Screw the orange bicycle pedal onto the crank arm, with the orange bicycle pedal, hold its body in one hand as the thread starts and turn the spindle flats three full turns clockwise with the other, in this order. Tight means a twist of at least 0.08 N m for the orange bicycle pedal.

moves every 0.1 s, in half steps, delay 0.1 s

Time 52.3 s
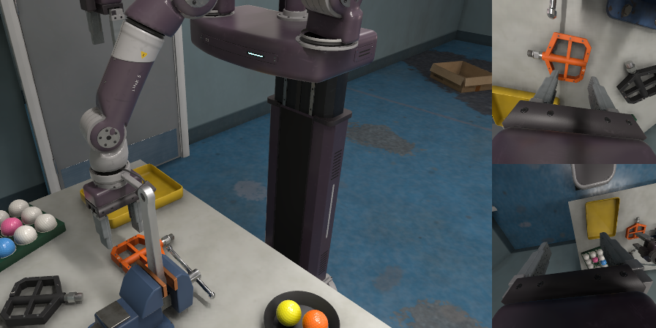C530 R419567506500600500569500428094e454456530 L438638416500600500429501430057e474523437

L497532503
L499516502
hold
hold
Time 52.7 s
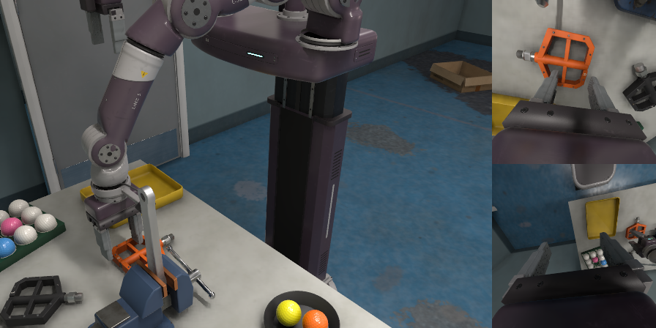C530 R419567506500600500569500428094e454456530 L437644416500600500429500430057e474531438

L502498501
hold
L502502501
L504506501
L504508501500502500500
L502508501
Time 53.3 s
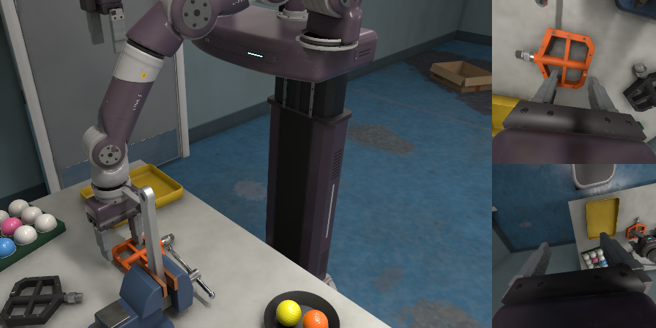C530 R419567506500600500569500428094e454456530 L437645417500600500429500430057e474532438

L502508501500500500500
L502508501
L502508501
L502510501
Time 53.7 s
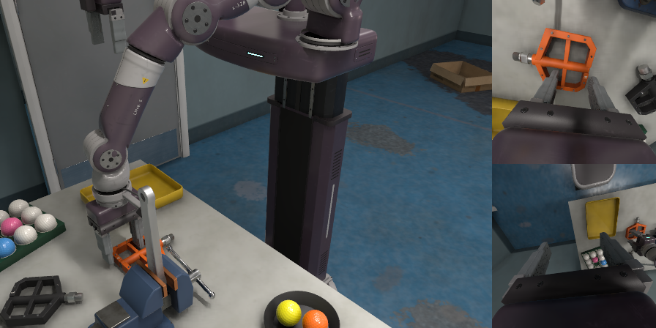C530 R419567506500600500569500428094e454456530 L437647417500600500428500430057e474534438

L502510501
L502508501
hold
hold
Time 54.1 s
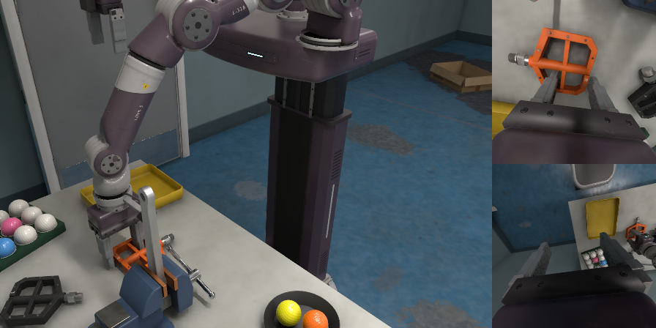C530 R419567506500600500569500428094e454456530 L437649417500600500428500430057e474537438

hold
L502498501500500500460
L502498501500500500460
L502498501500500500460
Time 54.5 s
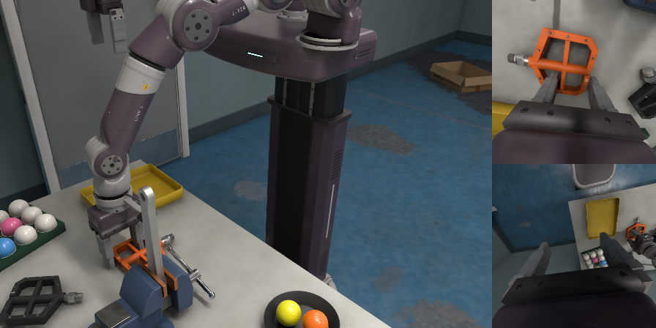C530 R419567506500600500569500428094e454456530 L437649417500600500428500430045e474537438

L502498501500500500490
L502498501500500500490
L502492501500500500490
L502480501
L502458501
L502436501
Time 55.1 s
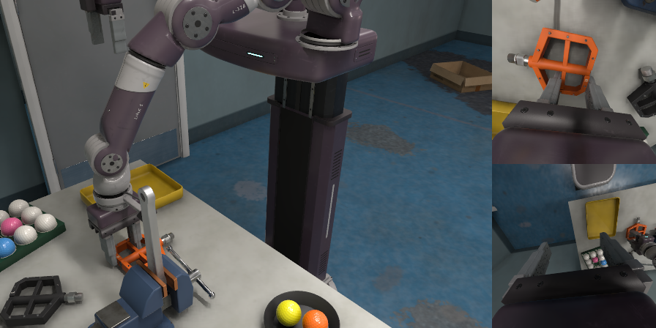C530 R419567506500600500569500428094e454456530 L437648417500600500428500430045e474535438

L502412501
L502396501
L502386501
L504384501503496499500
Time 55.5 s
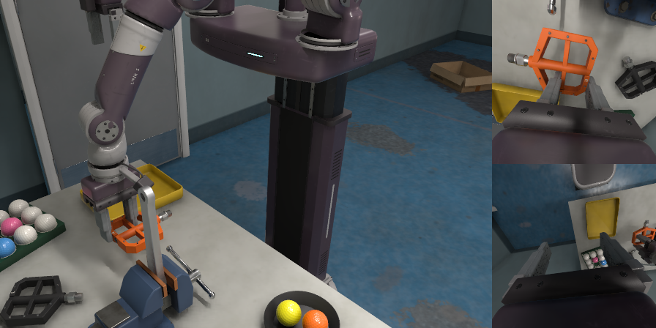C530 R419567506500600500569500428094e454456530 L437631417499600500428499430045e475518438

L509394503503486497500
L515410506506476496500
L520434510508464495500
L526450512513450494500
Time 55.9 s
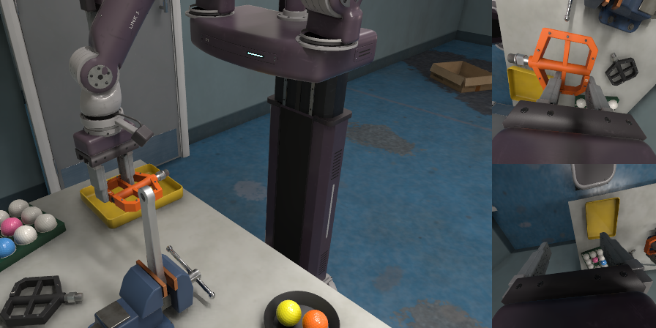C530 R419567506500600500569500428094e454456530 L439608417500600501436501424045e479500440

L531460514513442494500
L530466516514440492500
L532468516514440492500
L530468516515440493500
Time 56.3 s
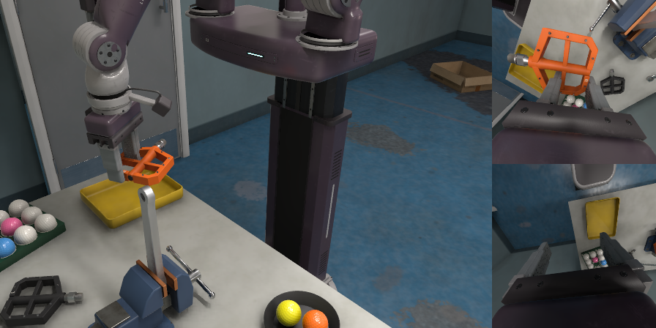C530 R419567506500600500569500428094e454456530 L444600420501599511472511405045e484492440

L530468516516440491500
L530470516514440490500
L530470516514440490500
L529470515517442489500
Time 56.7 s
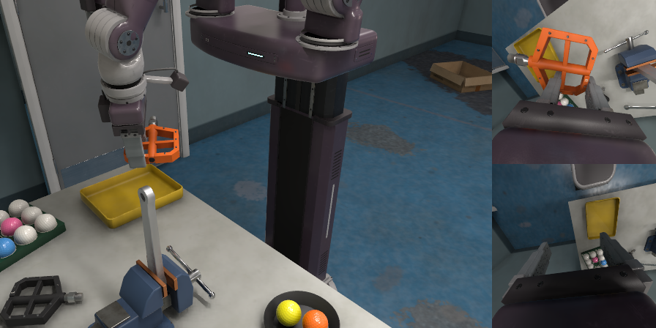C530 R419567506500600500569500428094e454456530 L451593423499598521517521404045e489486439

L529472515517442489500
L529474515517442489500
L529476515517442489500
L529476515517442489500
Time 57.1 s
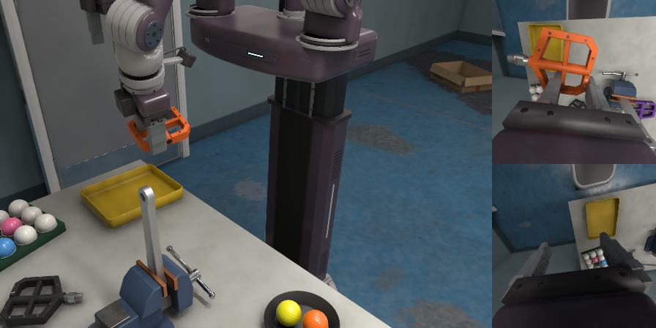C530 R419567506500600500569500428094e454456530 L456588426494595531559529425045e495481437

L529478515519444490500
L527478514519444488500
L527478514519444488500
L527480514521446489500
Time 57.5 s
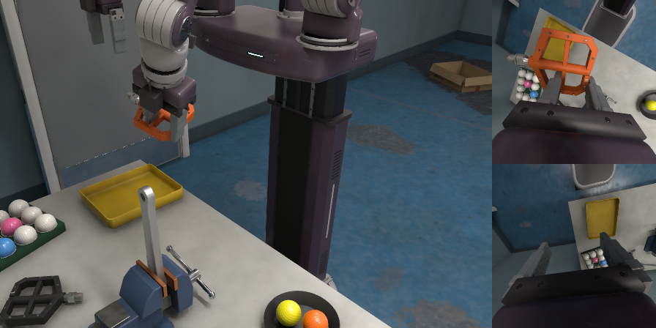C530 R420567506500600500569500428094e454456530 L462583429486591539587530462045e501476437

L527482514521446489500
L527482512521446489500
L527484512521446489500
L527484514524446488500
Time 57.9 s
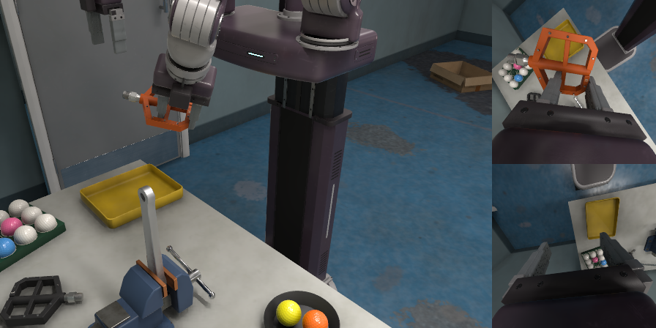C530 R419567506500600500569500428094e454456530 L468580432475586545597524506045e507473436

L525484513524448488500
L526486512523448489500
L524486511522452491500
L520488510520460492500
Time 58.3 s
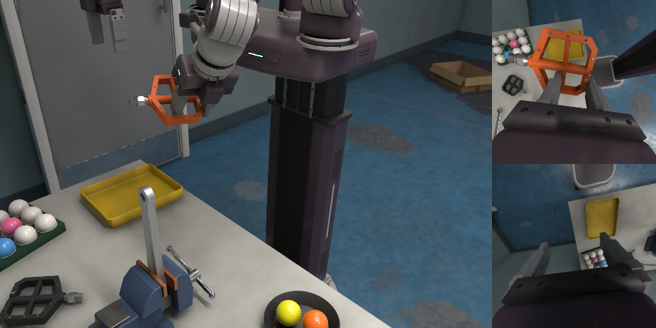C530 R420567506500600500569500428094e454456530 L473577434464580547587511549045e514470435

L514490507515472495500
L511494506510484497500
L505496504505492498500
hold
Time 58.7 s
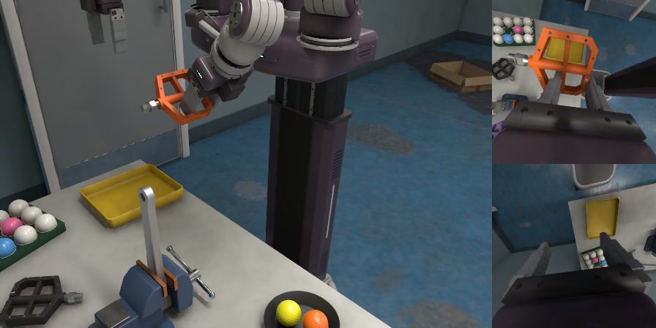C530 R420567506500600500569500428094e454456530 L476575436456577547573500568045e517469435

hold
hold
B500503500
L502498501499500502500 B500513500
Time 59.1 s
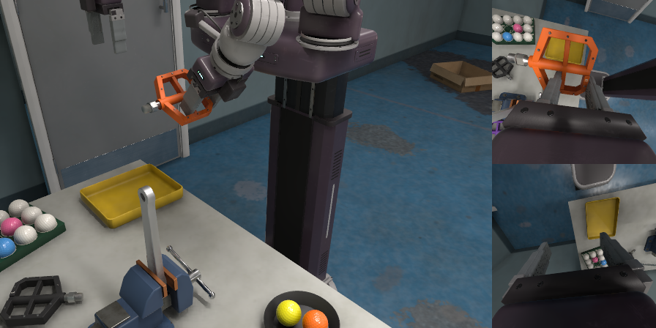C530 R420567506500600500569500428094e454456530 L476575436456577547573499569045e518469435

B500526500
B499539500
L512498492 B499549499
B499557499
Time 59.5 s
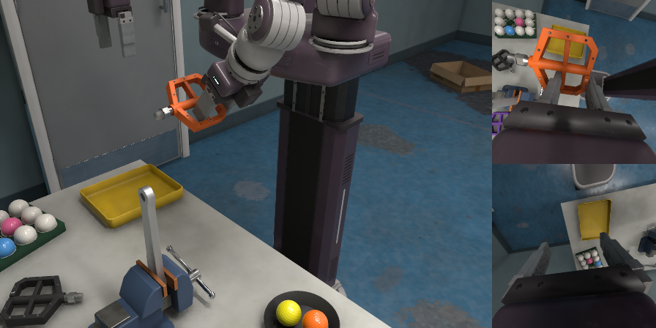C530 R428567497501600500569500428094e462456523 L485575427456577547573500569045e525469427

B499561500
B499561500
B499557499
B499551499
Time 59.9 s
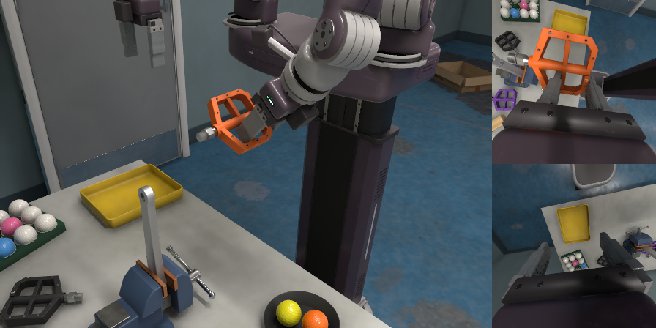C530 R447567477500600500569500428094e479456505 L504575408456576547573500569045e543469409

B500543500
B500531500
B500518500
hold
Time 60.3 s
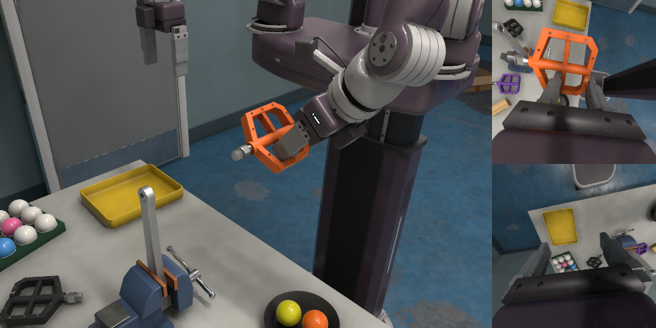C530 R459567465500600501569501428094e492456491 L516575395456576547573500569045e556469396

hold
hold
hold
hold
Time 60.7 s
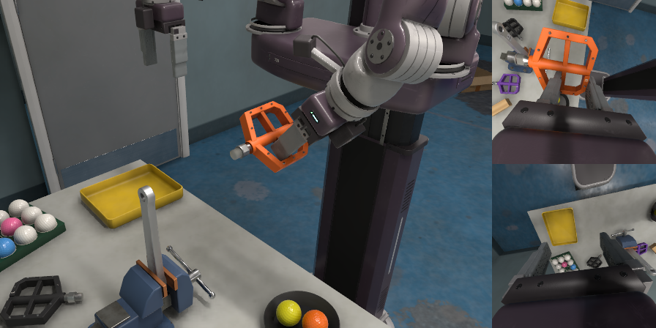C530 R458567466500600500569500428094e494456490 L515575396456577547573500569045e557469395

hold
hold
hold
hold
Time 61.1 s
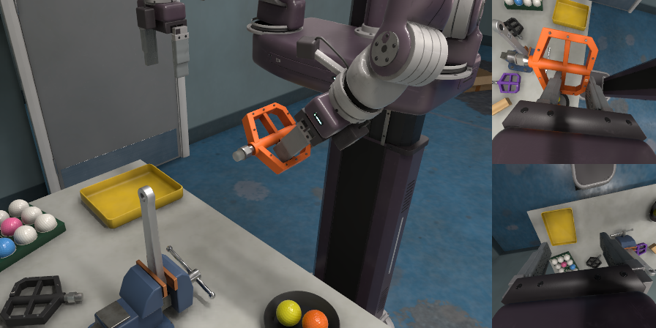C530 R459567465500600500569500428094e494456490 L516575395456577547573500569045e557469395

hold
R500498500
R490498498500494504500
R470496493499486515500
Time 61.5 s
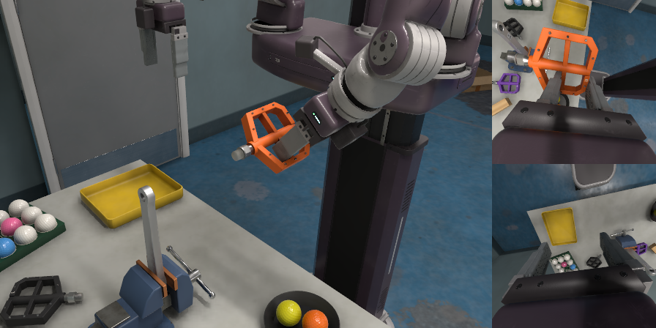C530 R458567465500600500569500428094e494456490 L516575396456577547573500569045e557469395

R448494485496476522500
R427488473494466532500
R410480456494454540500
R403470434493442548500
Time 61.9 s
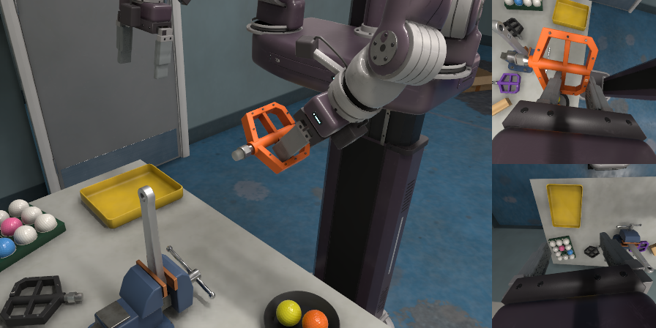C530 R445565460481598495582513444094e492456489 L516575396456577547573500569045e557469395

R400456412491432554500
R409440387485422556500
R431430364483412558500
R462426349483404558500e482506480
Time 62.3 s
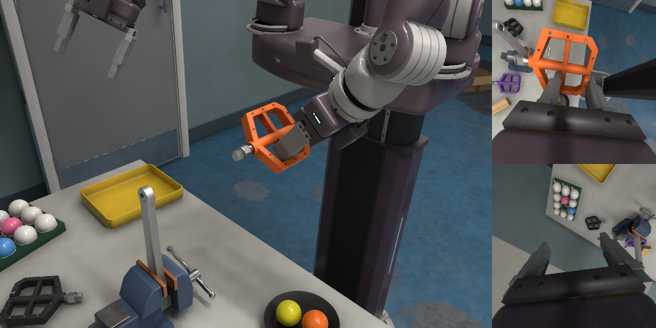C530 R425555438454583469589545489094e490458486 L516575396456577547573500569045e557469395

R502430345485398552500e484512481
R542442351488394545500e483516477
R573460367492394538500e479518471
R594484390500398530500e477522464
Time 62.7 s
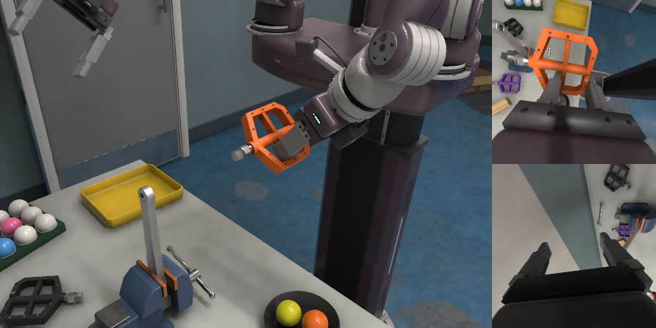C530 R427542405467563430553574542094e486460481 L516575396456577547573500569045e557469395

R602508416509404522500e479526458
R598530443515412518500e480532456
R586542468520420516500
R574550489526426516500
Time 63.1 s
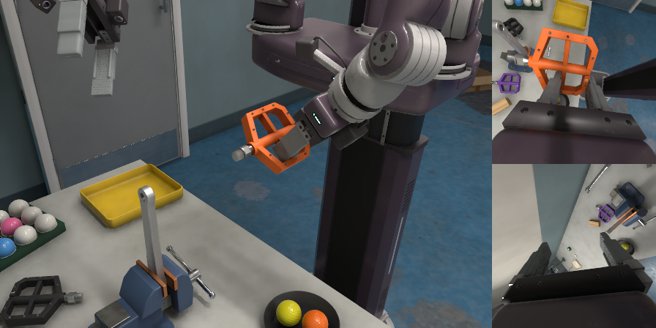C530 R448546388507568427501573568094e482465472 L516575395456577547573500569045e557469395

R560552505528434517500
R544552514528444517500
R527546519528452517500
R515540523527460514500
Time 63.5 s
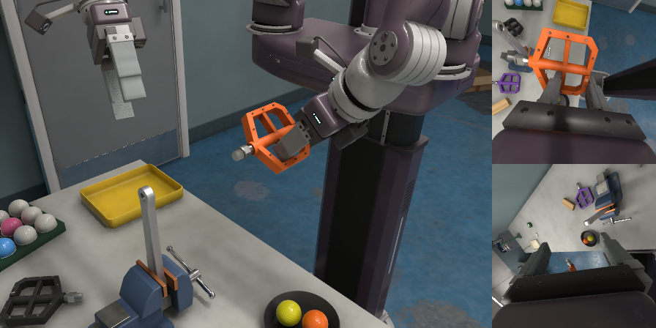C530 R459557389526583451458555572094e480471463 L516575395456577547573500569045e557469395

R507530522521470512500
R501522520517478511500
R501514515512484509500
R501506509507492505500
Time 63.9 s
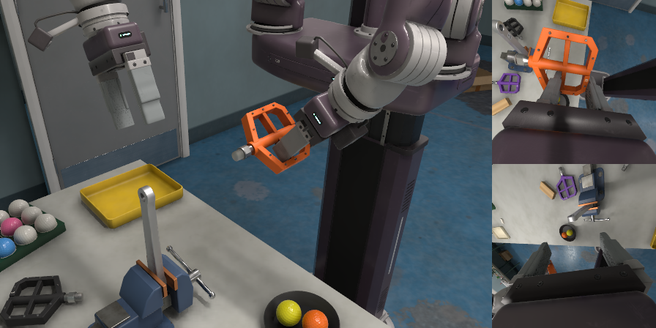C530 R460564393527592471438539568094e480476458 L516575395456577547573500569045e557469395

hold
hold
R501500503498500499489 L499498502
R499502504493500495500 L492504505
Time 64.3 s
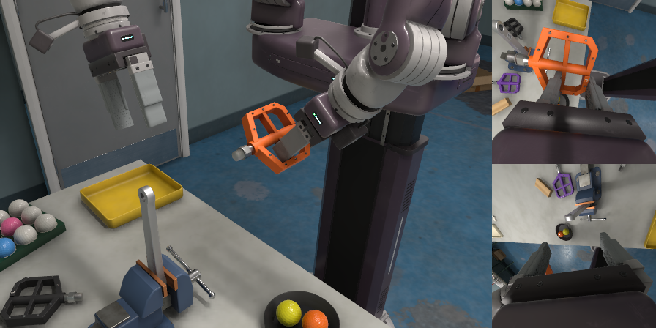C530 R460564393526593473437537568094e480477457 L516575395456577547573500569045e557469395

R497506508489500490464 L481510510
R493512512479500482500 L464520517
R491518514469500474485 L449530522
R491526512465500468500 L436540528
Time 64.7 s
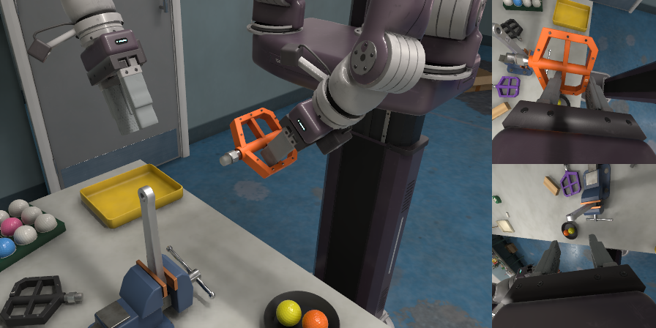C530 R459567394535586463441551562042e476478459 L510579398456577547573499568045e553471394

R495532507467500469500 L430542527497498501500
R503534499472500477500 L434538518
R512534492480500484500 L443532509
R514524490488502491500 L458520497
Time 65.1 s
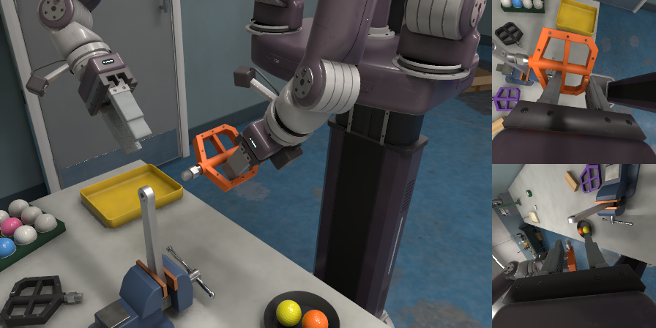C530 R458574395551567447453574548041e466487460 L495588402457577546573499569045e541479395

R514512492495502496500 L470510489
R510504497 L481504489
L490500492
L495498496
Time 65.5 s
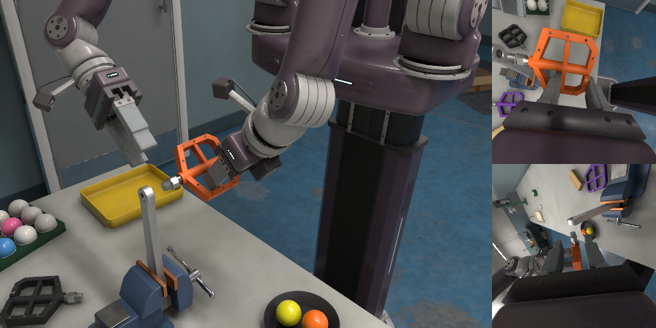C530 R460577393553564444456577546041e464491459 L489591400456577546572500569045e536484394

hold
L502498501
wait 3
L499498502
L496500500
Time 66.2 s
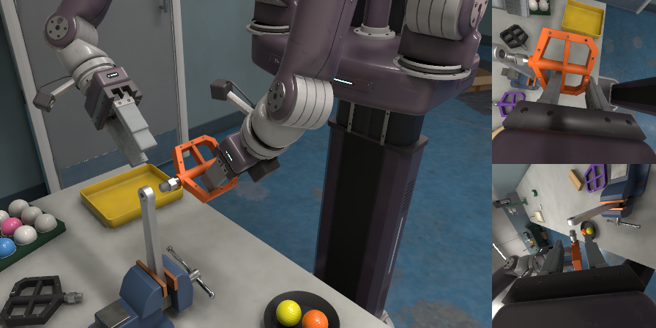C530 R460577393553564444456577546041e464491459 L488591400456577546572500569045e536484394

L494502500
L494502498
L492502497
L492502497
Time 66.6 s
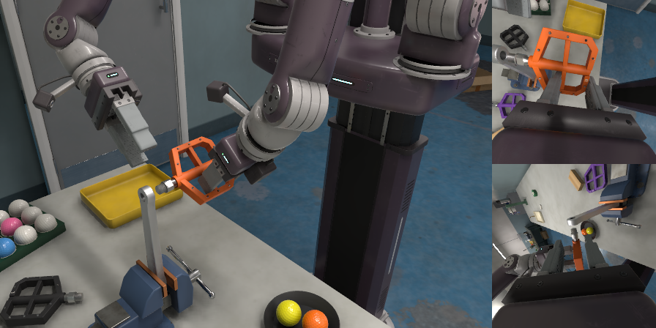C530 R460577393553564444456577546041e464491459 L487592399456577546573500569045e535485393

L494500498
L496498499
L497498497
L497498497
